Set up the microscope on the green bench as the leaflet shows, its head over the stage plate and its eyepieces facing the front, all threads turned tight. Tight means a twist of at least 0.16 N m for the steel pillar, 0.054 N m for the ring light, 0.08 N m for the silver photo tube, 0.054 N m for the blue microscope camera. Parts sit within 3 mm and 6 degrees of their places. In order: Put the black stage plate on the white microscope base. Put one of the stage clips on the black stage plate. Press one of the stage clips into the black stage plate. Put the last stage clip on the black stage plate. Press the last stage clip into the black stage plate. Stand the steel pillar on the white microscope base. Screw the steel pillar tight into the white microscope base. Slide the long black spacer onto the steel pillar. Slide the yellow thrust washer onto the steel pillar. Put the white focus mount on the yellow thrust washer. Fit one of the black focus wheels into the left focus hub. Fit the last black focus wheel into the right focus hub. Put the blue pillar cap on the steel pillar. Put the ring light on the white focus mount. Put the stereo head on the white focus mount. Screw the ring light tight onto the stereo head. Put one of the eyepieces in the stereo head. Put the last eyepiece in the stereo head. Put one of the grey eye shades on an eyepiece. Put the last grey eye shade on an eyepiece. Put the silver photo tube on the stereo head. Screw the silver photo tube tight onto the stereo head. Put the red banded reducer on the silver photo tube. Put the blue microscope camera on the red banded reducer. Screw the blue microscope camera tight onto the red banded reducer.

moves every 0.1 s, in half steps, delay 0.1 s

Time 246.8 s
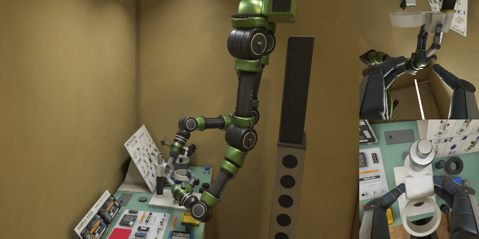C513 R493656643468592522523485596053t500465645i512535646m488534646e593599684 L510651607498466594401488494055t500537645i512465646m488465646e566599582

R533434501496508499500i500505500 L539504482502530507500
R561446528487524496500 L524502488503518505500
R587470559477540493500 L514500496501510504500
R604506586471554492500
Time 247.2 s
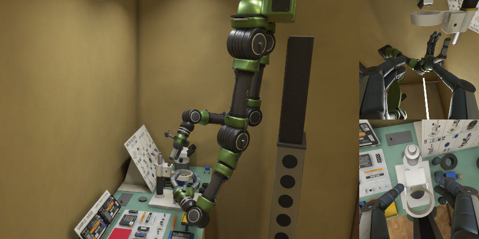C513 R501647646472594519533491594062t500460645i512539646m488539646e601599688 L514652604512465593401485507055t500537645i512465646m488465646e559598577

R607534598472558490500
R604560601476558489500
R599574597479556488500
R594586592481554486500
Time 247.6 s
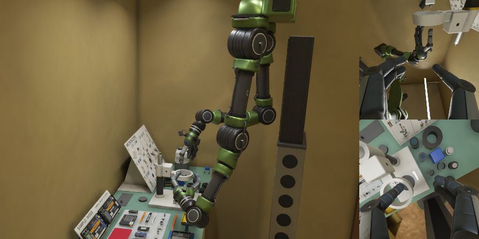C513 R519655663483598512562501578062t500460645i512539646m488539646e622597695 L515652604513466593402485508055t500537645i512465646m488465646e559598577

R591592589483554487500
R588598584483554487500
R585602581485552487500
R579602573485548487500 L502498501
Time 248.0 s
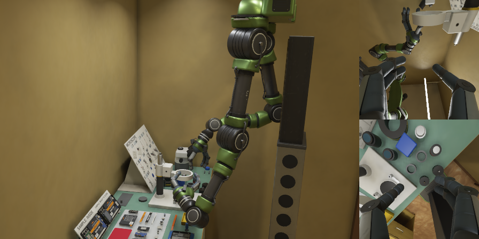C513 R534671677494600504584503555062t500460645i512539646m488539646e635594692 L515652604513466593402485508055t500537645i512465646m488465646e559598577

R567598563489540488500
R546584543492526491500
R524566524497514497500
R510540509
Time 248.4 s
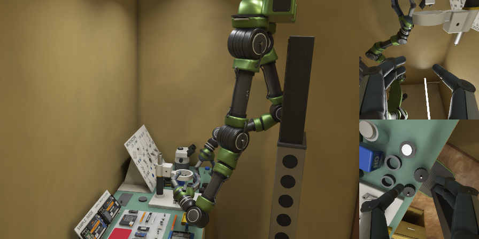C513 R543688685500600499593501538062t500460645i512539646m488539646e637593687 L515651604513466593401485508055t500537645i512465646m488465646e559598577

hold
hold
hold
hold
Rt500501500i500499500m500499500
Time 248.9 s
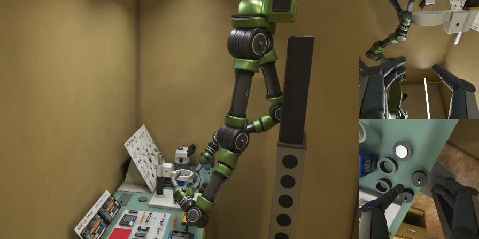C513 R543689686499600499593501538062t500460645i512539646m488539646e636593687 L515651604513466593402485508055t500537645i512465646m488465646e559598577

Rt500510500i500493500m500493500
Rt500503500i500497500m500497500
Rt500509499i500493499m500493499
Rt500499500i500499500m500499500
Rt500499501
R500510500
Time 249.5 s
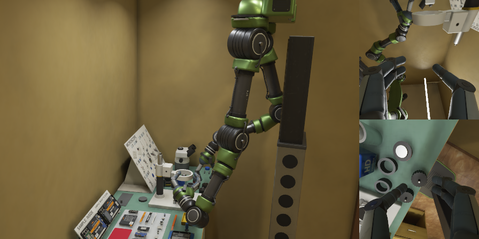C513 R543689685499600499593501538051t500466645i512534646m488534646e636593687 L515651604513466593401485508055t500537645i512465646m488465646e559598577

R501530498
R501546498
R501552498
R502544501
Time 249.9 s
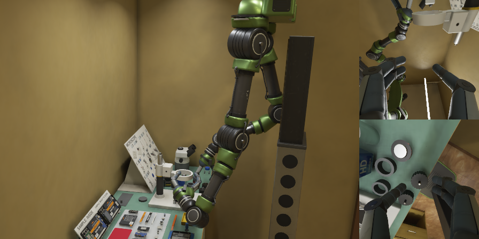C513 R543694685499600499593501538053t500464646i512534646m488534646e633594687 L515651604513466593402485508055t500537645i512465646m488465646e559598577

R500526500
hold
hold
hold
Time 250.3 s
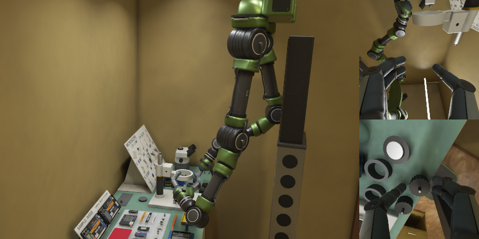C513 R543698685499600499593501538053t500464646i512534646m488534646e631595687 L515651604513466593401485508055t500537645i512465646m488465646e559598577

Rt500504500i500496500m500496500
Rt500505500i500495500
Rt500505500m500495500
Rt500505500i500495500m500496500
Rt500505500i500495500m500496500
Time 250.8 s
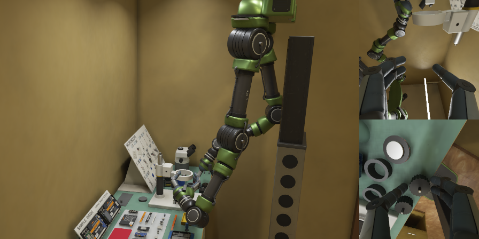C513 R543698685499600499593501538043t500470646i512530646m488530646e631595687 L515651604513466593401485508055t500537645i512465646m488465646e559598577

Rt500505500i500495500m500496500
Rt500505500i500495500m500496500
Rt500500499i500501500m500496500
Rt500505498i500497499m500498499
